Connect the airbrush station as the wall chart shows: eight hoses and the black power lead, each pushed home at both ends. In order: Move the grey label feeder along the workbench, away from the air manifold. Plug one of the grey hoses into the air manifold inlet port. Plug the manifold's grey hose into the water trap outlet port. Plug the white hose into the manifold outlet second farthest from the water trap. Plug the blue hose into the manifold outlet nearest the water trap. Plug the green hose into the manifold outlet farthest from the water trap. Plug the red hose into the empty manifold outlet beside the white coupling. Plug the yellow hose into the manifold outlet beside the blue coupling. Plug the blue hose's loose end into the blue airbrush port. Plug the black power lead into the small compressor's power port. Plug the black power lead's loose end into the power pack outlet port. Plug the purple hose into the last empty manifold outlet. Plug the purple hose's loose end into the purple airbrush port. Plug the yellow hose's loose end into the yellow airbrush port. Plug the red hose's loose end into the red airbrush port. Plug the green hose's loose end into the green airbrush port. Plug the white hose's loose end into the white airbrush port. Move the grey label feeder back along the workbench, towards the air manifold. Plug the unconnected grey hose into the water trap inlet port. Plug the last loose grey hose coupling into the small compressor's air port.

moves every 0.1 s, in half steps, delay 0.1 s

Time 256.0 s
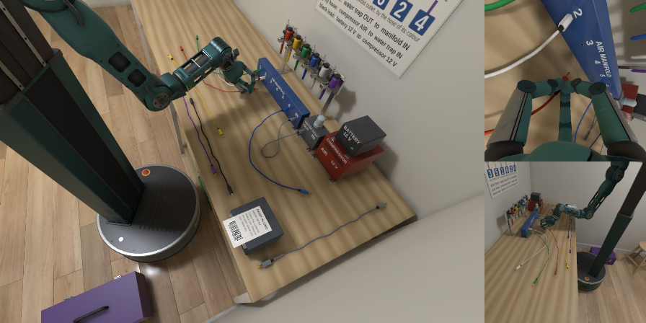C556 R526650450573568510553453429000t500490649i501500644m491505650e445614387

R550502529506486495500m540479457
R539502520t499528480m540479457
R522500511502498499500t499528480m540479457
Rt499528480m540479457
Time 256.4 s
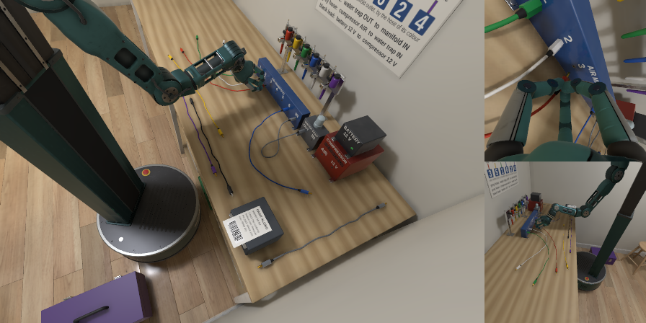C556 R536651456574565519557454432000t500490649i501500644m491505650e452610391

Rt499528480m540479456
Rt499528480m540479456
Rt499528480m540479456
Rm540479456
Rt499528481m540479456
Rt499528481m540479456
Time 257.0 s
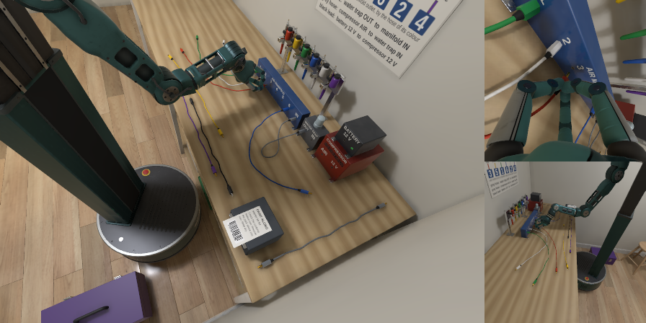C556 R536651456574565519557454432000t500490649i501500644m491505650e452610391

Rt499528481m540479456
Rt499528481m540479456
Rt499528481m540479456
R503500500t499528481m540480456
R511500504498506504500t499528481m540480456
R519500508496512508500t499528480m540480455
R519500510498510507500t499528481m540480455
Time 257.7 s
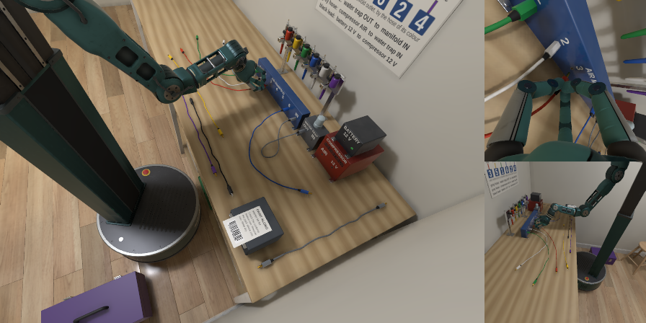C556 R537651456573566516556455431000t500490649i501500644m491505650e453609392

R513500507t499528481m540480455
R509500505t499528481m540480455
R508500504t499528481m541480455
R507498502t499528481m541480455
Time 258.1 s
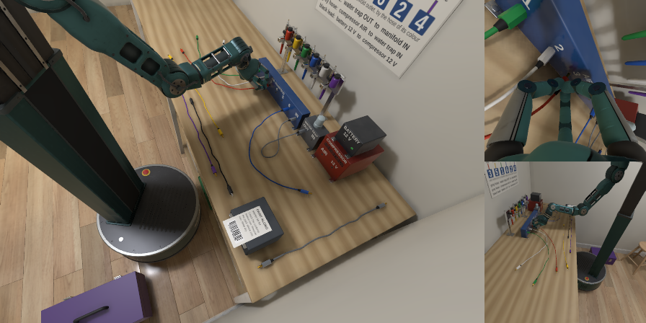C556 R540651458572568513555455429000t500490649i501500644m491505650e457606395

R510498502t499528481m541480455
Rt499528481m541480455
Rt499528481m541480455
Rt499528481m541480455
Rt499528481m541480454
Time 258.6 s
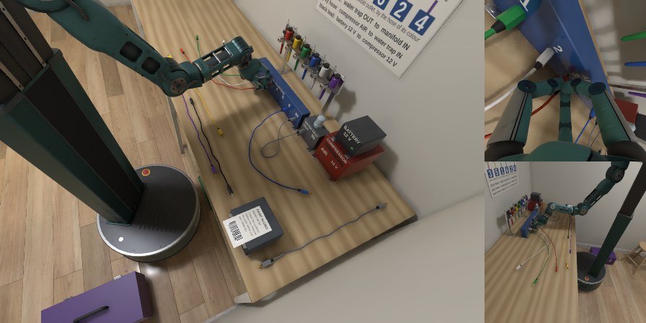C556 R540651458572568513555455429000t500490649i501500644m491505650e458606396

Rt499528481m541480454
R511498504t499528481m541480454
R516498507t499527481m541480454
R520496509t499527481m541480454
R520496509t499527481m541480454
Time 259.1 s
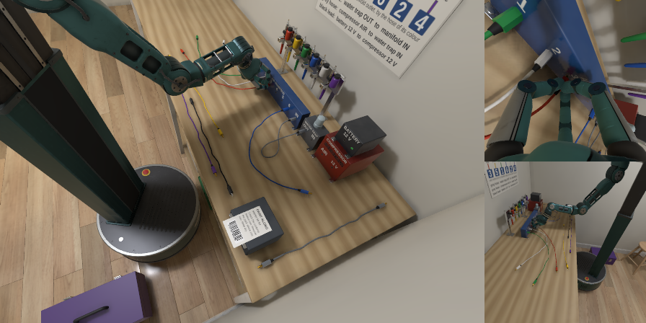C556 R541651459572568513555456430000t500490649i501500644m491505650e459605396

R523494509t499527481m541480454
R526496510t499527482m541480454
R526496513t499527482m541480454
R526496513t500530477m538478460
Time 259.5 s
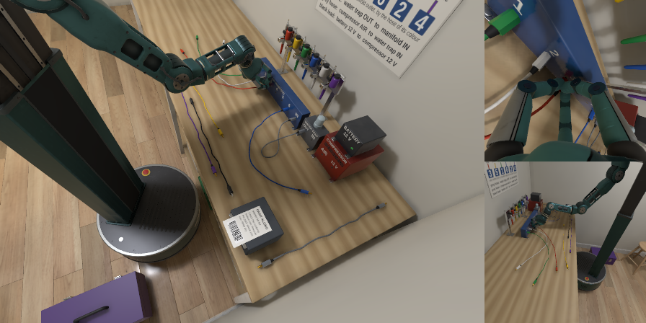C556 R543651459571569513555456430000t500490649i500500644m491505650e461603398

R520496509
R523494509
hold
hold
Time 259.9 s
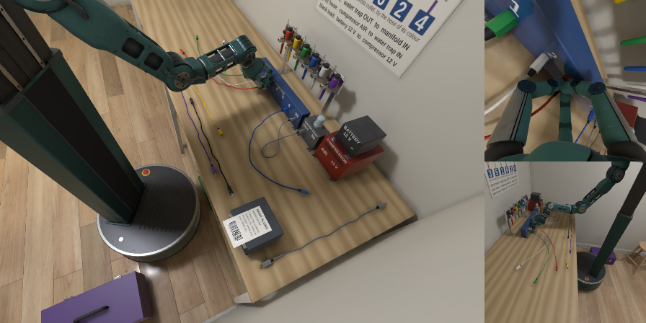C556 R543651459571569513556456430000t500490649i500500644m490506650e462602398

R511498504t500530478i476486474m538478461
R500500500t500521486i484491485m530483474
R496500498t500503498i503502501m509495494
R493500498t500489503i518510508m492505502
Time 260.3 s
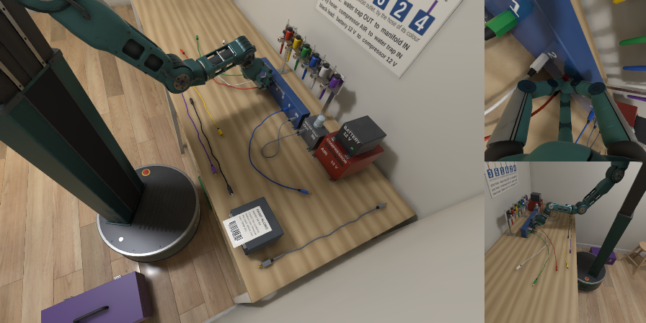C556 R543651459572568513555455430000t500490649i501500644m490506650e461603397

R491500495t500486504i519511508m489507503
R484498493t500486504i519511508m487507503
R476488489t500494502i516509506
R463482483t500499500i513508503m498501500
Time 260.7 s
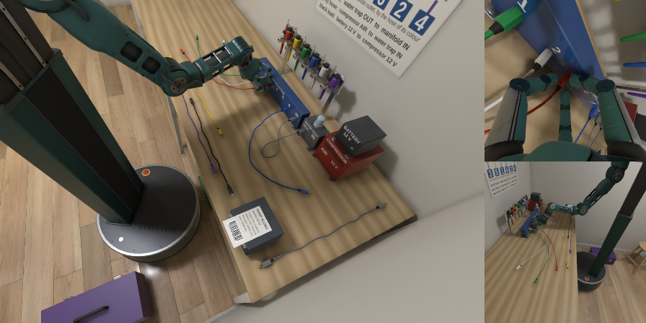C556 R540650458572568514555455429029t500475653i518510652m480512653e458605396

R451464478t500502500i503502501
R443446471498502501500i497498499
R437446458493518504500t500501500m501499500
R438458442488536507500
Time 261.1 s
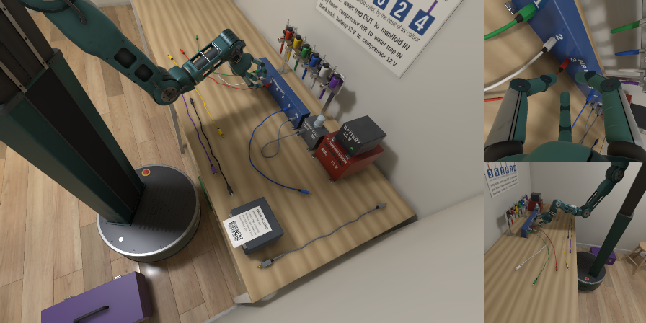C556 R530642453572568512554455429033t500477653i523513653m479512652e451611391

R440478433485552510500
R442498426484562508500
R441508424487568503500
R441510424490568498500
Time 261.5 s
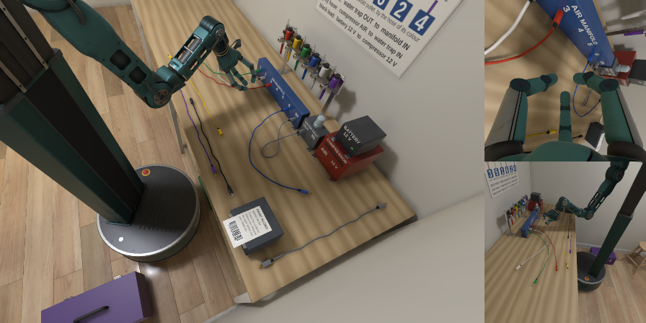C556 R517639437566572478528450418031t500477653i521512653m480512652e444613390

R441510424493568495500
R444510425497568490500
R445510426501566486500
R446510431505562483500
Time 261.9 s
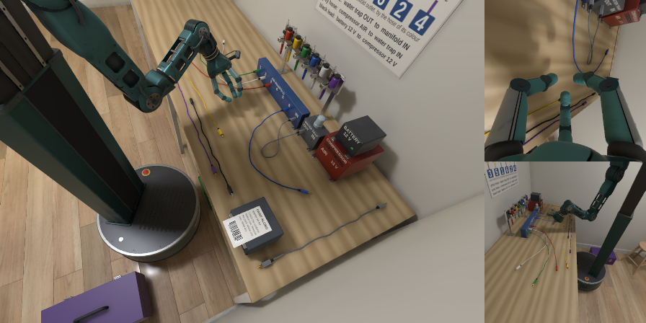C556 R505640421551568447484447417031t500477653i521512653m480512652e437616387

R450512435505556481500
R456514443506550479500
R465526454508540481500
R475538466506530485500
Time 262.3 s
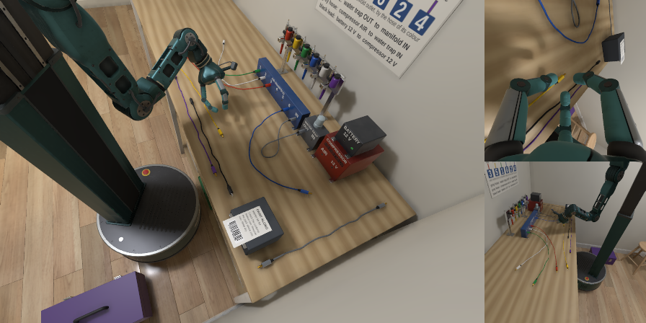C556 R494643407537565433446456428031t500477653i521512653m480512652e431618380

R484542480504518492500
R491536492502508496500
R497522497
R500508500
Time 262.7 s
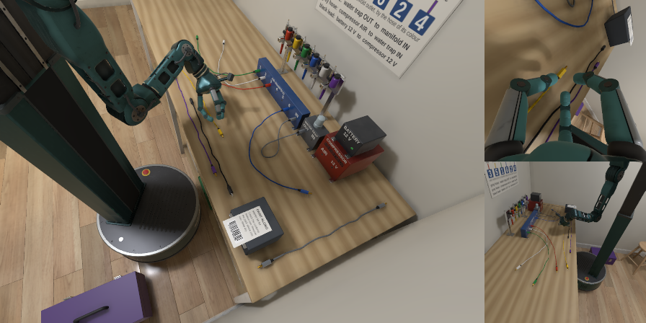C556 R491651403533564431436462434031t500477653i521512653m480512652e428619376

hold
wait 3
R500500500500502500500
hold
R500500500500500500500
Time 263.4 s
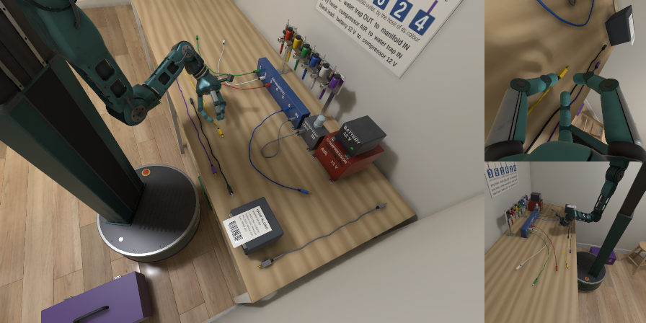C556 R491651403532564431435462434031t500477653i521512653m480512652e427619376

hold
R500502497t500502500i497498500m502499500
R506514485500502500500t500506498i493496497m506496498
R512528470500504500500t500502500i498499500m502499500
R513532466500504500500
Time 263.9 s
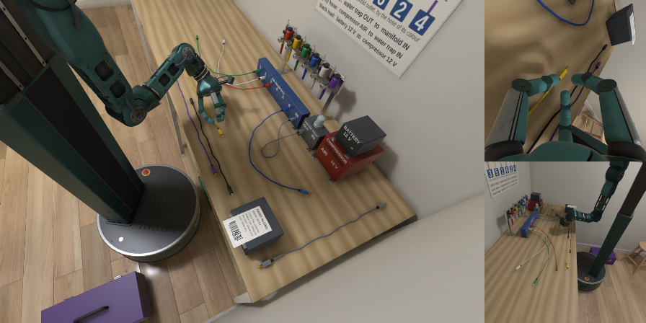C556 R492653401532564430435462435023t500480652i517510652m483510652e427619375

R512528467500504500500
R508520478
R506512488t500502500i498499500m501499500
R502508496t500505498i494497497m505497498
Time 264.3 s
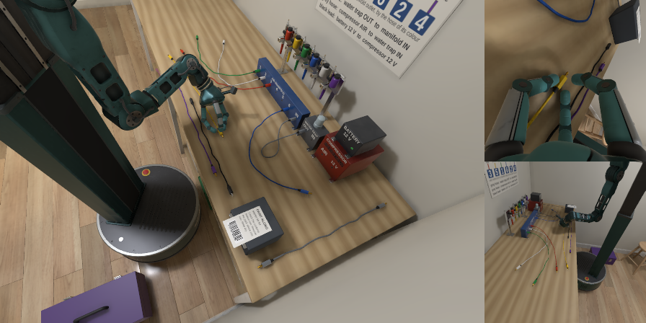C556 R494659395530564430433461436025t500479653i518510653m482510652e426620372

R500510497t500510496i488493494m511493495
Rt500499500i500500501m500500501
Rt500496502i504502502
Ri503502503
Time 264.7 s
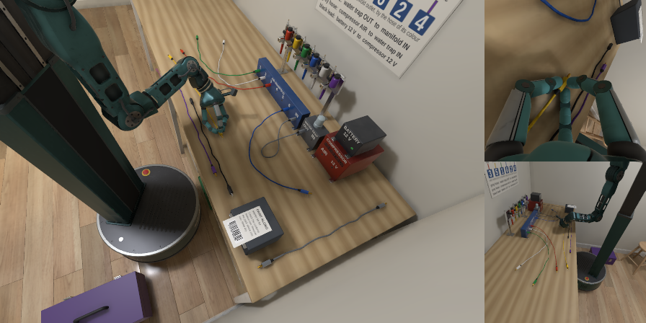C556 R494660395530564430433462436013t500485650i512507651m487508651e426620371

Ri497499501
hold
Ri496497500
Rt500504498i491495495m508495496
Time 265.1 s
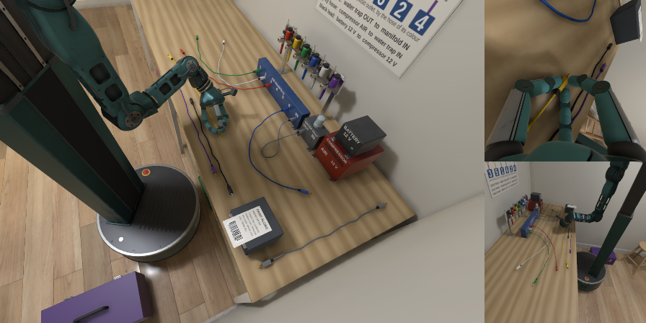C556 R494660395530564430433462436013t500484651i512507653m486508652e426620371

Rt500519490i475485480m525485482
Rt500531479i464479463m538478464
Rt500530478
Ri472484471m536479464
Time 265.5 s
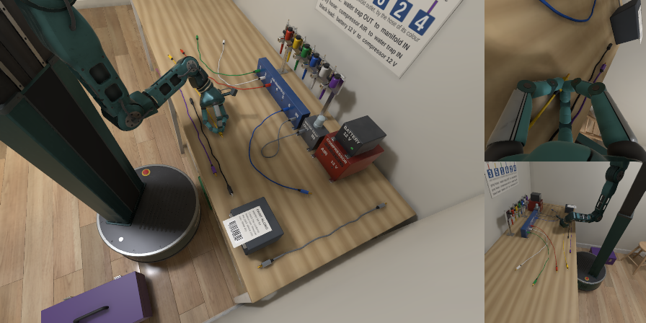C556 R494660395530564430433462436000t500490649i501501646m490506650e426620371

Rt500528478i471483468m537478461
hold
hold
R503486503
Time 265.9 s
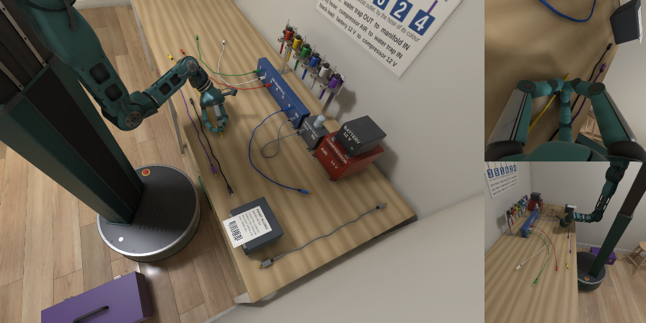C556 R494660395530564430433462436000t500490648i501501645m490506650e426620371

R504466505500496503500
R512448508496488508500t500526481i473484472m536479464
R519444513493480513500t500522485i478487479m531482472
R528454518491472518500t500519488i481489483m528484476
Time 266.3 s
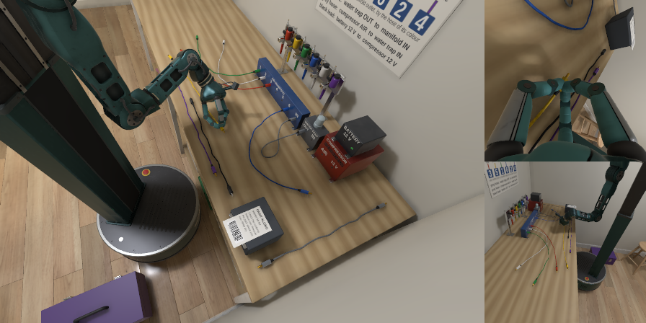C556 R496652396532564430439458433000t500490648i501500645m490506650e427620372

R535470523491466520500
R537482527491464520500
R538488528492462519500t500522485i477487478m531482471
R541490528495460517500t500526481i474485473m534480466
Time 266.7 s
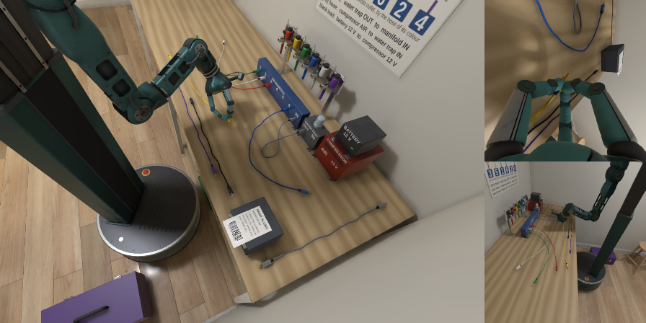C556 R503646401539565435463446424000t500490649i501500645m490506650e432619377

R541492528497460515500t500528478i471483468m537479460
R540494527500458513500
R541496528502458512500t500525482i474485474m534480466
R541498528503458510500i475485474
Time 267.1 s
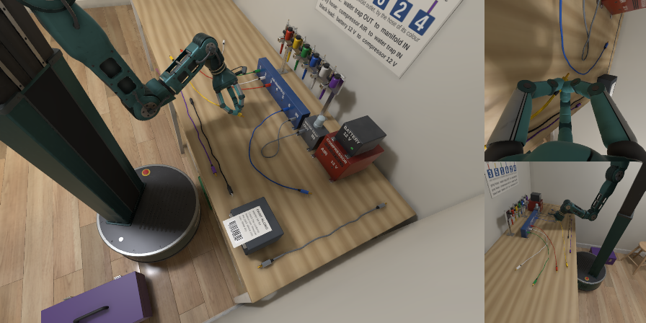C556 R512645408550569447493442418000t500490648i501500645m490505650e437617380

R541500528505456506500t500520487i480488482m529483475
R541504528505456503500t500519488i481489483m528484476
R540506530507458502500
R541508531510458500500
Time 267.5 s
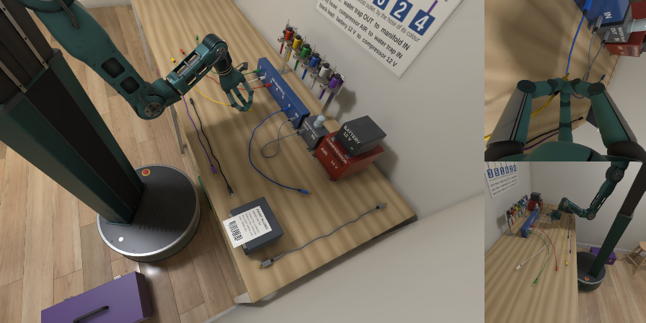C556 R521645414561572467521445419000t500490649i501500645m490506650e441617381

R541510531510458497500
R540512530512458496500t500520488i480488483m529483476
R541514531515458493500
R545514530515462490500t500522486i478487480m530482473
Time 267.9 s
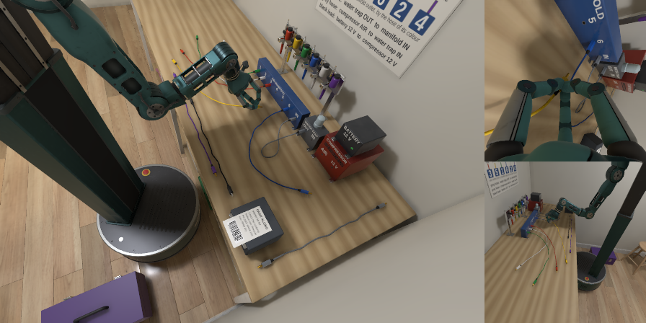C556 R530648422568573492544451425000t500490649i501500646m491505650e444616380

R550512529516466487500
R554508528514474489500t500525482i475486474m534481467
R556508527511482491500t500528479i472484470m537479462
R547506523506490495500t500530477i471483467m538478459
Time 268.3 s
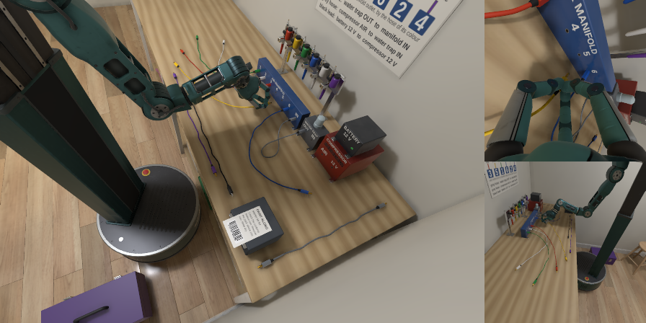C556 R541650429573567515556454431000t500490649i500500646m491505650e449615379

R535504518503494497500
R519500508t500528479i473484470m536479462
R507498502t500523484i477487478m532482471
Rt500520487i480489482m529483475
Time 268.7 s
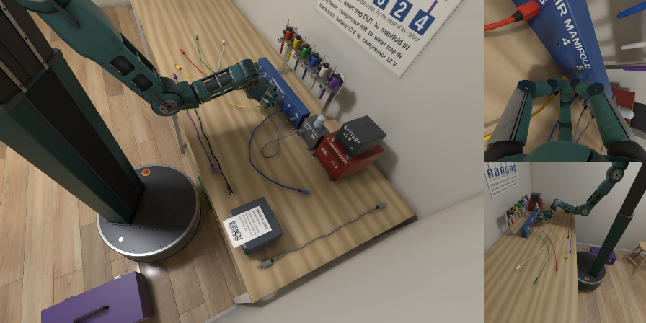C556 R547651432574565519558455432000t500490649i500500646m491505650e455612381

hold
hold
Rt500521487
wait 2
R511500504498504501500
R520502509498508501500
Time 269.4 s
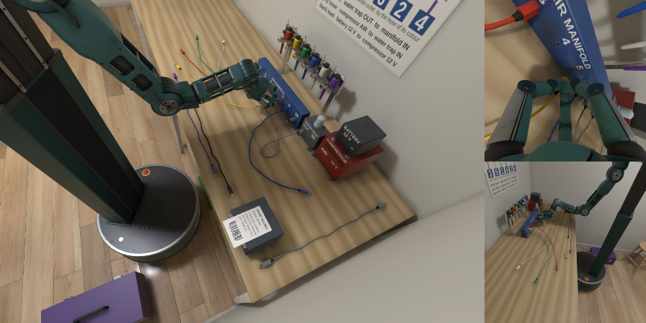C556 R547650432574565519558455432000t500490649i500500646m491505650e455612381

R522500511498508501500
R513500507
R509498505
R508500504
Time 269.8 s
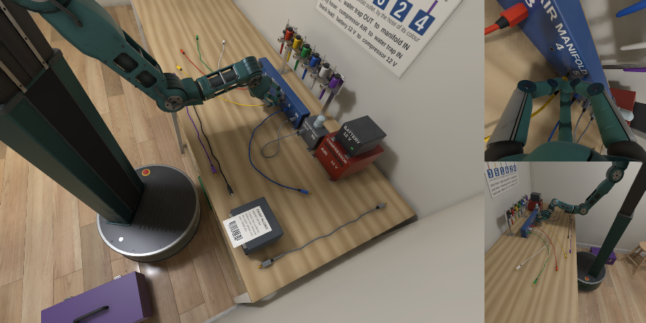C556 R551651434574566515555454430000t500490649i500500646m491505650e459609384

R508500504i480488482
R508498504t500523485i478487479m531482472
R508498504t500526482i475485474m534480467
Rt500529479i472484470m537479462
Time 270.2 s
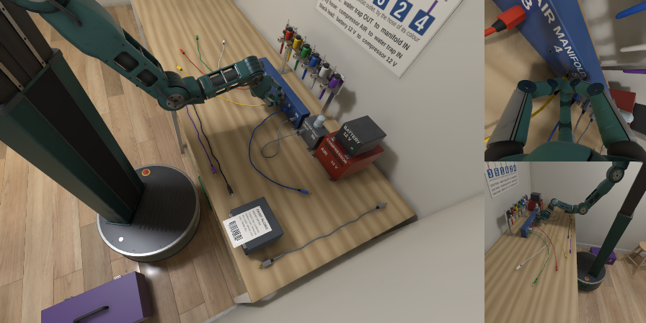C556 R552651434574566515555454430000t500489649i500500646m491505650e460609384

Rt500530477i470483467m538478459
hold
hold
R511498504
R516496507
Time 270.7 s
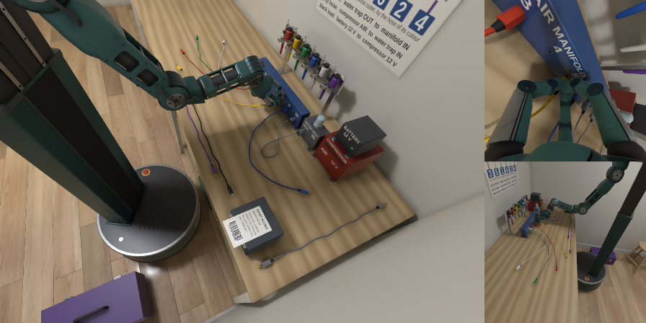C556 R552651434573566515555455430000t500490649i500500646m491505650e460608384

R520496509
R520496509
R523494509
R524494511
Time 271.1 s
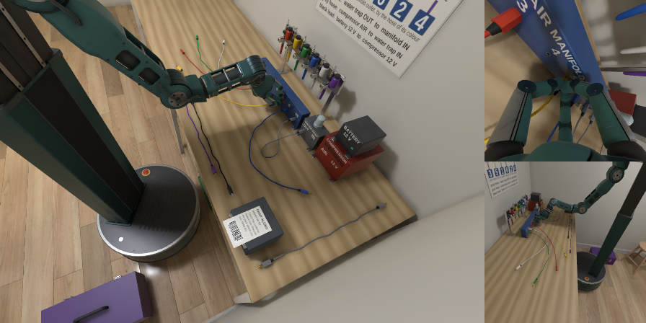C556 R553651435573567515555455430000t500489649i499500645m490506650e462607385

R526496513i472484468
R526496513
R520496509
R522496508
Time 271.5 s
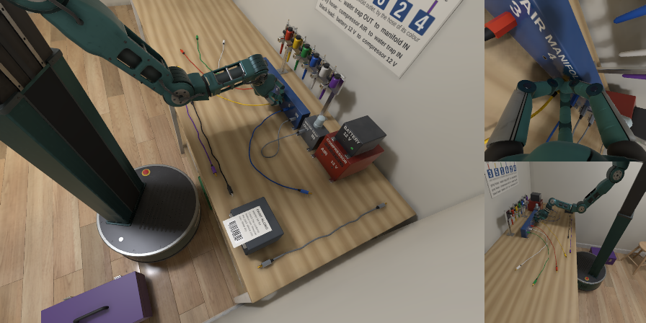C556 R555651436573567514556455430000t500489649i499499645m490506650e464606386

hold
hold
R510498502i473484469
R500500500t500522486i482489482m530483473
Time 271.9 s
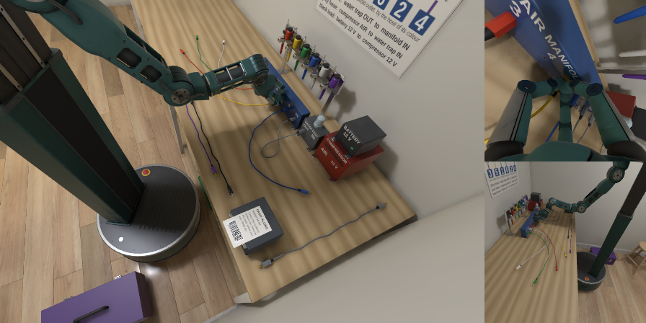C556 R555651436573567514556455430000t500489649i499499645m490506650e464606386

R496500498t500503498i502501500m509495493
R493500498t500489503i519511507m492505501
R489498496t500488503i522513507m489506502
R484496493t500489503i523513508
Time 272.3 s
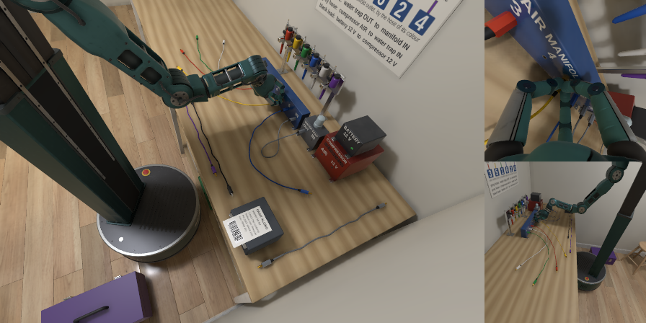C556 R554651435574566515555454430002t500487650i502501646m490506650e462607385

R476488489t500495501i520512505
R462482482i515509503
R450462476i504502501
R446442469501500502500i495497499
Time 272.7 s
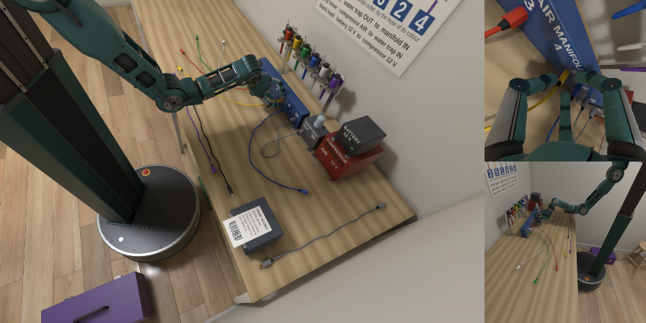C556 R549649433574566515555454430035t500476652i526515653m480512652e457610383

R468442441501506502500i493496499
R496454413503514500500i494497499
R518478392503520500500
R526498383503524500500
